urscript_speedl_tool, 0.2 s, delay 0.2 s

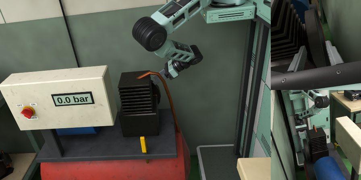R 27 596 1074, -84 53 7, 8 0 100, 46. Camera 1366, -7 51 86, 99 13 0

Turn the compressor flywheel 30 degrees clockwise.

speedl(in_tool([0.079, 0.009, -0.054, 0.00, 0.00, 0.00]), a=5)
rq_move(149)
